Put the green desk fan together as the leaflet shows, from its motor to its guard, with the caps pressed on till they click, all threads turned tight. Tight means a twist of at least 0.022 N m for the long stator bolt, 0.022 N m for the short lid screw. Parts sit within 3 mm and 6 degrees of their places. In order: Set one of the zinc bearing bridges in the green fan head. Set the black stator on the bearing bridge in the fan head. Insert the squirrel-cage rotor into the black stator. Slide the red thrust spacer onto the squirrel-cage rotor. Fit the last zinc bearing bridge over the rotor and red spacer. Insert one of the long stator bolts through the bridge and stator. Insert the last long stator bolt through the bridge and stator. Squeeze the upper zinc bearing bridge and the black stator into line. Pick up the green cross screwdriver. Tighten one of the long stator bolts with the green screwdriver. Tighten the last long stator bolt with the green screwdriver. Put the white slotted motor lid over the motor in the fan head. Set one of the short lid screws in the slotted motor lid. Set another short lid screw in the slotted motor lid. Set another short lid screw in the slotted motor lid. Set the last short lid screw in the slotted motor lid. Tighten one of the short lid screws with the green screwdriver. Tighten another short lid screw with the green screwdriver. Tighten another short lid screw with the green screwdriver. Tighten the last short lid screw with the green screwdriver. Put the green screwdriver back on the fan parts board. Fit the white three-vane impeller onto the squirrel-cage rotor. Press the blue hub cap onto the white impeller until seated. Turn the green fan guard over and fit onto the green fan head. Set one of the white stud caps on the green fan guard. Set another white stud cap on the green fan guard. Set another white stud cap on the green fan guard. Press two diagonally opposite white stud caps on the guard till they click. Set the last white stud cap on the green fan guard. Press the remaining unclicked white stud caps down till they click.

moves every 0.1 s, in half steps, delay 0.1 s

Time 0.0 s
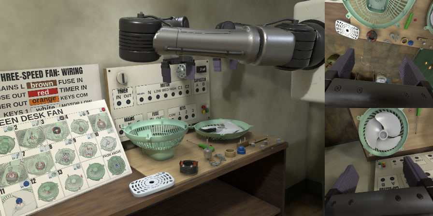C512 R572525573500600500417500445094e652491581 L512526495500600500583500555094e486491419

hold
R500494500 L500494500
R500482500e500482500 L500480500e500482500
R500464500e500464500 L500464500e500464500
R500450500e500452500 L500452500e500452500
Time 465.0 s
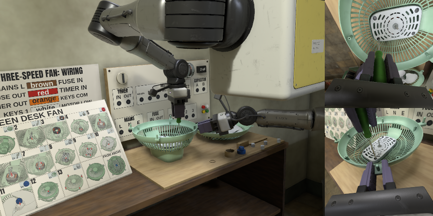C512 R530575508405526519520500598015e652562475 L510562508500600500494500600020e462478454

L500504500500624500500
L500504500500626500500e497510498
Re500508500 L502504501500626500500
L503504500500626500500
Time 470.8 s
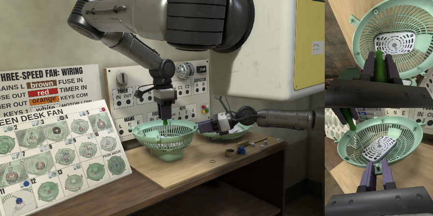C512 R530575508405526518519500598015e652562476 L497561499500600500469500595020e451473445

L499504502500548500500
L500504503500594500500e500512503
L500504503500620500500
L500504503500626500500e500512503
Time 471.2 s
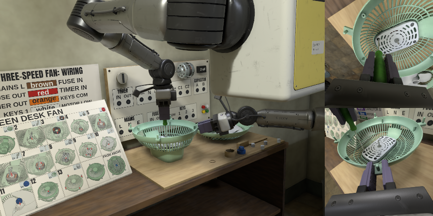C512 R530575508405526518519500598015e652561476 L497561499500600500524500597020e451475445

L500504503500626500500
L502504501500624500500e498508499
L502504501500624500500
L502504501500626500500e498508499
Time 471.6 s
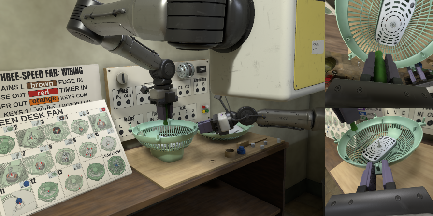C512 R530575508405526518519500598015e652562476 L498561500500600500591500542020e450476445

L503504500500626500500
L503504500502626501500
L503504500502624501500e500504500
Re498498496 L501504498499624502492
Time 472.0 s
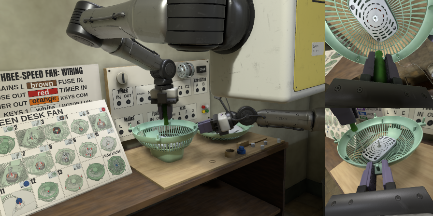C512 R530575508405526518519500598015e652562476 L499561500501600500590500456019e450478445

L501504498499626502500
L500504497502626501500
L500504497500624500500
L498504496500624500500e497504498
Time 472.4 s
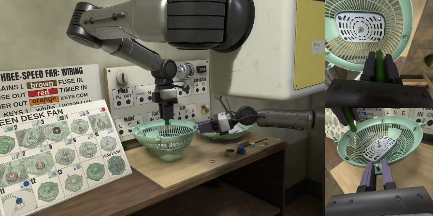C512 R530575508405526518519500598015e652561476 L499561499500600500522500402019e449479444

L498504496500624500500
L497504498502624501500e498502499
L497502498502624501500
L497502498502626501500e498502499
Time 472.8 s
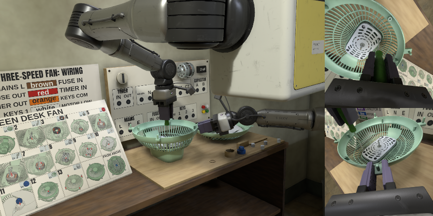C512 R530575508405526518519500598015e652561476 L499561498500600500437500422019e449480444

L497502498502624501500
L496502499499624502500
L494502501499624502500e500500500
L494502501500616500500
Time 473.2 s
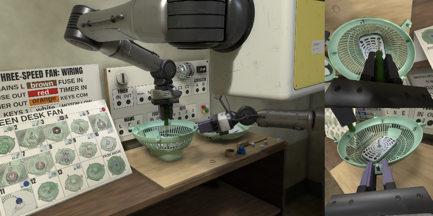C512 R530575508405526518519500598015e652561476 L498561498500600500400500500019e448480443

L497502500500574500500
L500502500500530500500
L500502500
hold
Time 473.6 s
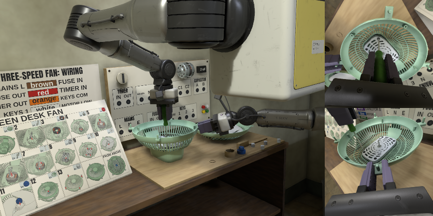C512 R530575508405526518519500598015e652561476 L498561498500600500406500533019e448481443

L500502500500498500500
L500498500500492500500
L500496500500480500500
L500494500500442500500e503492502
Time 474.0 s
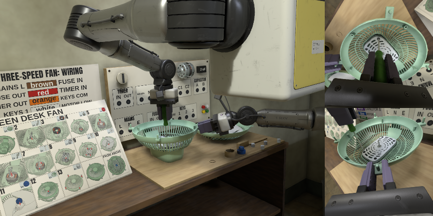C512 R530575508405526518519500598015e652561476 L498561498500600500404500528019e448481443

L502496501500402500500
L503498500500382500500e503494502
L503500500500378500500
L503500502500378500500e505494504
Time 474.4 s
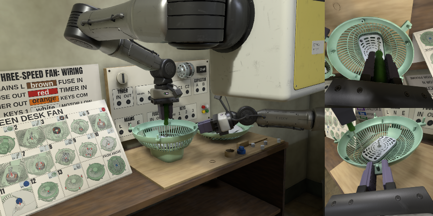C512 R530575508405526518519500598015e652561476 L498560498500600500412500452019e448479443

L502500504500378500500
L502498504500378500500
L500500503500378500500e503494502
L500500503500378500500
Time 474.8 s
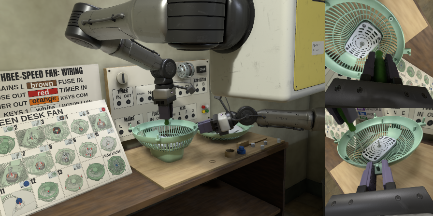C512 R530575508405526518519500598015e652562476 L499560499500600500481500402019e449479444

L499500504500378500500
L499500504500378500500e505494504
L498500503500378500500
L498498503500378500500e506492505
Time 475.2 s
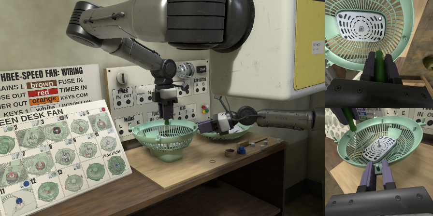C512 R530575508405526518519500598015e652561476 L499560499500600500563500423019e450478445

L496500502500376500500
L496498502500376500500e505492504
L496500502500378500500
L496498502500378500500e505492504
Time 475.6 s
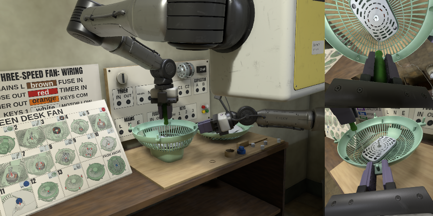C512 R530575508405526518519500598015e652561476 L498560500500600500600500500019e450476445

L496500499500378500500
L496498499500378500500e503484500
L497500498501378498500
L498500499500378500500e504484501
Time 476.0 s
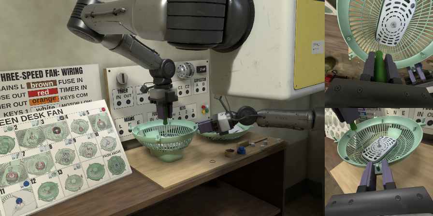C512 R530575508405526518519500598015e652562476 L497560500500600500563500578019e451474445

L498500496500378500500
L500500497500376500500
L500500497500384500500e503486500
L498504499500426500500
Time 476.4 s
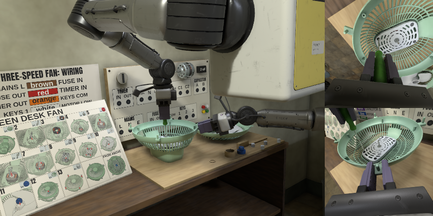C512 R530575508405526518519500598015e652562476 L497560499500600500481500598019e452472446

L500506500500480500500
L499506502500546500500
L500504503500596500500e497514500
L500504503500620500500
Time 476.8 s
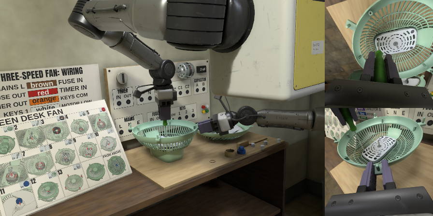C512 R530575508405526518519500598015e652561476 L497561499500600500503500600019e452473446

L500504503500624500500e497516500
L500504503500626500500
L502504501500626500500e497510498
L502504501500626500500
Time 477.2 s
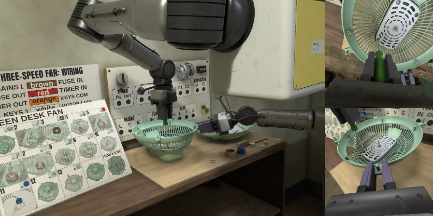C512 R530575508405526518519500598015e652562476 L498561500500600500579500561019e451475445

L502504501500626500500e500512503
L503504500499626502500
L503504500499626502500e500506500
L501504498500624500500
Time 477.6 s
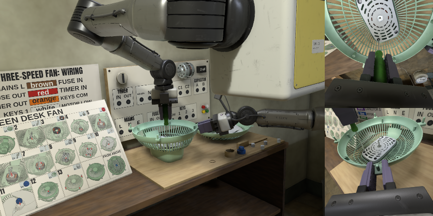C512 R530575508405526518519500598015e652562476 L498561500500600500597500476019e451477445

L500504497500624500500e497504498
L500504497502624501500
L500504497500624503500
L500504497502624501500e498504499
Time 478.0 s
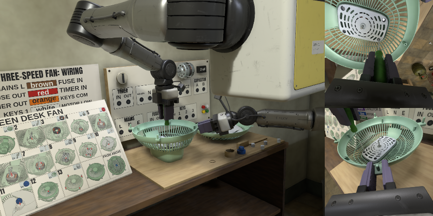C512 R530575508405526518519500598015e652561476 L499561499500600500543500410019e450479445

L498504496502626501500
L497504498502626501500
L497502498502624501500e497504498
L497502498502624501500
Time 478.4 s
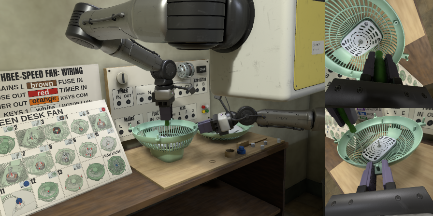C512 R530575508405526518519500598015e652562476 L499561498501600500456500410019e449479444

L497502498502624501500
L496502499499624502500e498504499
L496502499499624502500
L496502499500624500500e498502499
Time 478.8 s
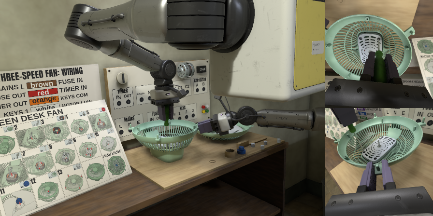C512 R530575508405526518519500598015e652562476 L498561498500600500402500478019e448480444

L496502499500616500500
L497502500500574500500
L497502500500528500500
hold
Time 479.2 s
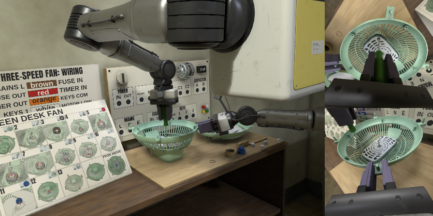C512 R530575508405526518519500598015e652561476 L498561498500600500406500533019e448481443

hold
L500498500502494501500
L500496500502480501500
L500494500500442500500e503490502
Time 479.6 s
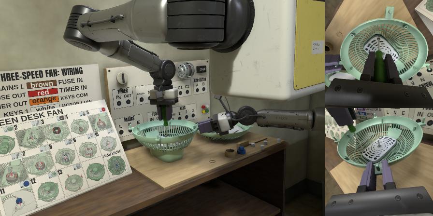C512 R530575508405526518519500598015e652561476 L498561498500600501404500528019e448481443

L502496501500402500500
L502498501500382500500e505492504
L503500500500378500500
L503498502500378500500e505494504
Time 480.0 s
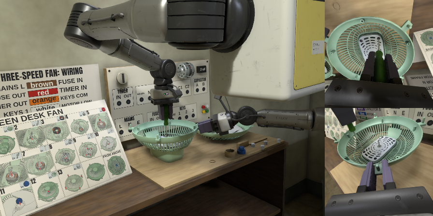C512 R530575508405526518519500598015e652562476 L498561498500600501412500453019e448479443

L503500502498378499500
L502500504498378499500e505494504
L500500503500378500500
L500498503500376500500
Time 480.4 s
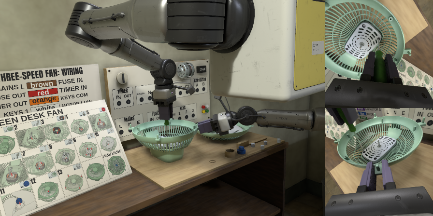C512 R530575508405526518519500598015e652562476 L499561499500600500480500402019e449478444

L500500503500376500500e505494504
L499500504500378500500
L499500504500378500500e506490505
L496500502500378500500
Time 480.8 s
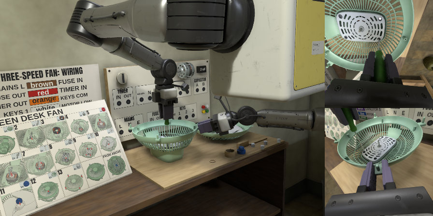C512 R530575508405526519519500598015e652562476 L499561499500600500564500423019e450477445

L495498503500378500500e505494504
L496500502500378500500
L496500502500376500500e505492504
L496500499500378500500
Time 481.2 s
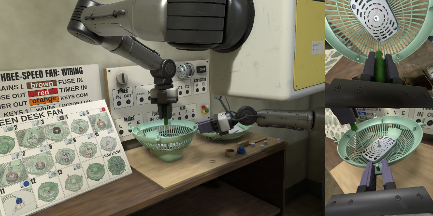C512 R530575508405526519519500598015e652561476 L498561500500600500600500501019e451476445

L496498499500378500500e504486501
L497500498500378500500
L498498499500378500500e503486500
L498500499501376498500
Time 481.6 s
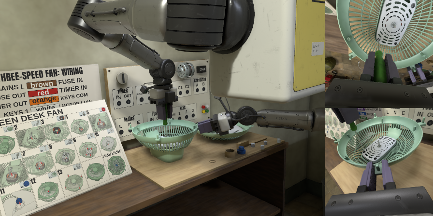C512 R530575508405526519519500598015e652562476 L497561499500600500563500577019e451474445

L498500499500376500500e504484501
L498500496500378500500
L500498497500386500500
L501504498500426500500e505496504
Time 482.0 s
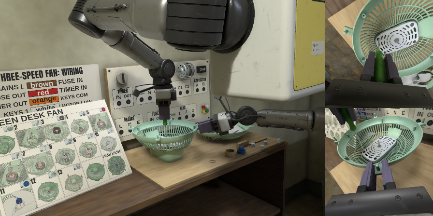C512 R530575508405526519519500598015e652562476 L497561499500600500482500598019e452471446

L502508501500480500500
L500506503500544500500
L500504503500594500500e497514500
L500504503500620500500
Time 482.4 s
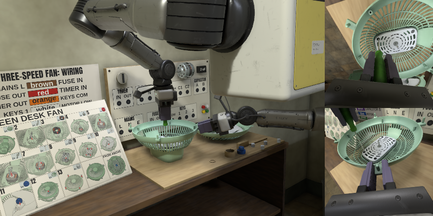C512 R530575508405526519519500598015e652561476 L497561499500600500502500600019e452472446

L500504503500626500500e497514500
L500504503500626500500
L500504503501626498500e495510496
L502504504501626498500
